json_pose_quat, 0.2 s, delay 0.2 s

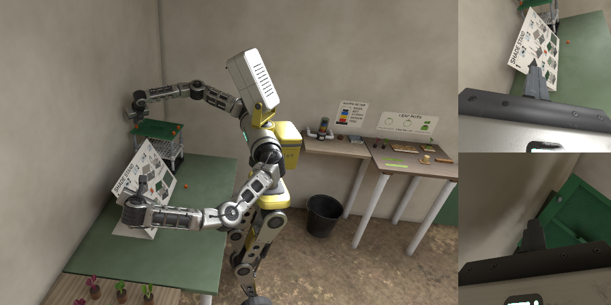R 635 -411 281, 24 -44 -87, -88 -47 0, 0. L 548 284 360, 7 -90 -43, -86 17 -49, 0. Base. Camera 399 1107 1073, -16 -82 -55, -99 15 6
{"right": {"position": [0.635, -0.411, 0.281], "rotation": [0.131, 0.829, -0.497, 0.222], "gripper": 0.000}, "left": {"position": [0.548, 0.284, 0.360], "rotation": [0.237, 0.434, -0.726, 0.478], "gripper": 0.000}, "base": [0.000, 0.000, 0.000]}

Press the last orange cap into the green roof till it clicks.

{"right": {"position": [0.635, -0.413, 0.265]}}
